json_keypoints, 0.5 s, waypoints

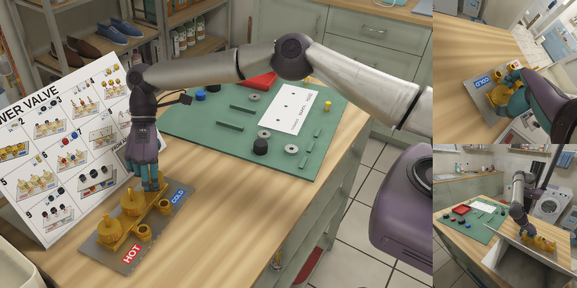R 632 237 917, 0 0 -100, -61 79 0, 56, tips 15 11 124, 24 82 125, 6 82 126, -10 40 66, -21 40 59. Base. Camera 115 682 1577, 45 -62 -64, -81 -59 0
{"arm": {"points": [632.3, 237.2, 1036.5, 655.4, 206.9, 916.6, 609.3, 267.1, 916.5], "thumb": [15.2, 11.3, 124.5], "index": [23.7, 82.0, 125.4], "middle": [6.4, 82.3, 125.6], "ring": [-10.1, 40.0, 65.6], "little": [-21.2, 39.5, 59.4]}, "base": [0.0, 0.0, 0.000]}

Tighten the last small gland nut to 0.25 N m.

{"arm": {"points": [632.8, 236.7, 1035.9, 653.2, 210.4, 916.0, 612.5, 262.4, 915.8], "thumb": [15.2, 16.3, 124.5], "index": [23.7, 77.4, 125.4], "middle": [6.4, 77.8, 125.6], "ring": [-10.2, 40.1, 65.6], "little": [-21.6, 39.4, 58.7]}}
